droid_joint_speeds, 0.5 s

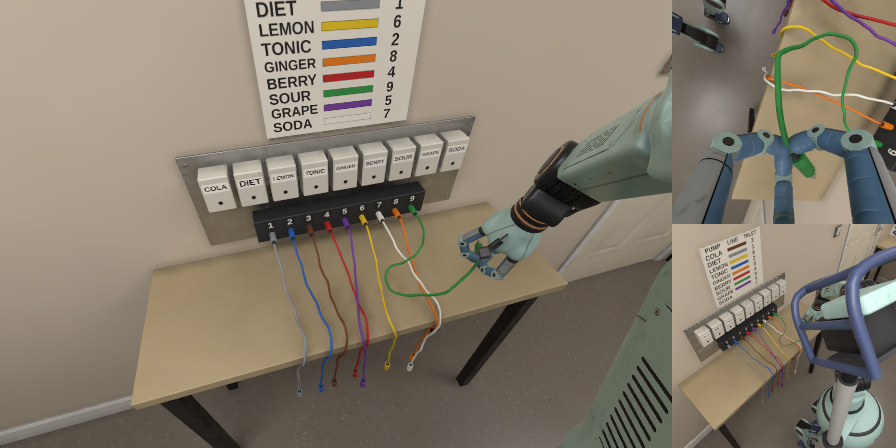R joints 37 7 118 25 47 -45, 356 -200 1017, 20 13 -97, 97 -17 18, 0, tips 0 -1 131, 10 8 131, -8 4 131. Torso joints 262. Base. Camera 52 187 1515, 69 -20 -69, -28 -96 0

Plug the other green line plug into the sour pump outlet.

[-0.46, 0.21, -0.62, -0.51, 0.15, -0.08, 0.91, 0.000, 0.007, -0.009, -0.009, -0.006, -0.012, 0.008, -0.005, -0.013, 0.000, 0.000, 0.000, 0.000]
